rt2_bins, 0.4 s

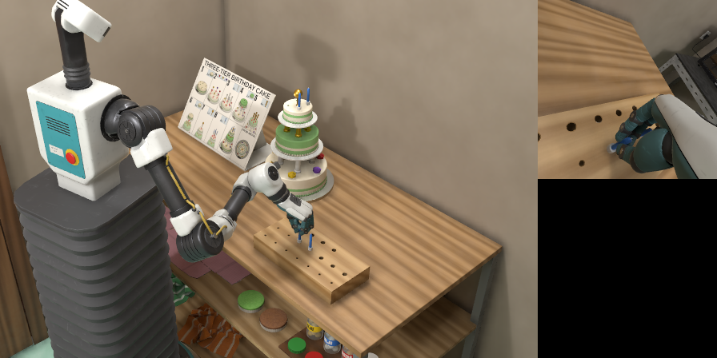R 340 -475 103, 1 0 -100, 41 -91 0, 0, tips 15 40 124, 24 54 125, 6 54 125, -10 40 64, -22 39 58. Base. Camera -1126 -1283 1443, 70 44 -57, 53 -85 0

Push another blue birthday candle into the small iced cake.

0 131 127 170 128 128 128 255 128 128 128 128 128 128 128 127 128 128 128 127 128 129 127 128 128 128
